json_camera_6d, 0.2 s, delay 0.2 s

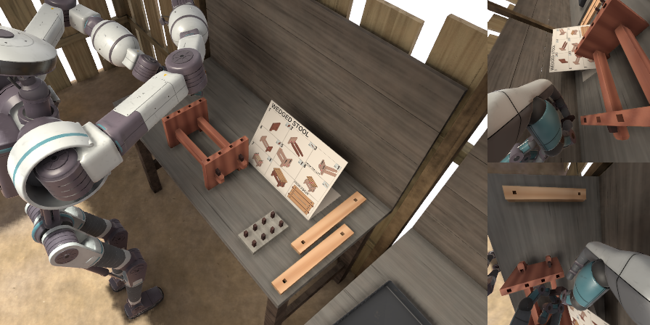R -214 -396 1590, 8 100 -3, 25 1 97, 14, tips 21 34 153, 23 82 155, 9 54 93. L -217 -307 1595, 23 0 97, -94 -25 22, 0, tips 25 -43 133, 28 -69 135, 9 -56 79. Base. Camera 1323, 0 -61 -79
{"right": {"position": [-0.214, -0.396, 1.590], "rotation": [-0.966, 0.085, 0.245, 0.247, 0.014, 0.969], "gripper": 0.014, "thumb": [0.021, 0.034, 0.153], "index": [0.023, 0.082, 0.155], "middle": [0.009, 0.054, 0.093]}, "left": {"position": [-0.217, -0.307, 1.595], "rotation": [-0.244, 0.968, 0.058, -0.943, -0.250, 0.221], "gripper": 0.000, "thumb": [0.025, -0.043, 0.133], "index": [0.028, -0.069, 0.135], "middle": [0.009, -0.056, 0.079]}, "base": [0.000, 0.000, 0.000]}

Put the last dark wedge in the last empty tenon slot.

{"right": {"position": [-0.213, -0.393, 1.590], "rotation": [-0.966, 0.083, 0.244, 0.246, 0.011, 0.969], "gripper": 0.014, "thumb": [0.021, 0.034, 0.153], "index": [0.023, 0.082, 0.155], "middle": [0.008, 0.054, 0.093]}, "left": {"position": [-0.217, -0.307, 1.595], "rotation": [-0.243, 0.969, 0.055, -0.943, -0.249, 0.221], "gripper": 0.000, "thumb": [0.026, -0.050, 0.131], "index": [0.029, -0.063, 0.132], "middle": [0.009, -0.056, 0.079]}, "base": [0.000, 0.000, 0.000]}
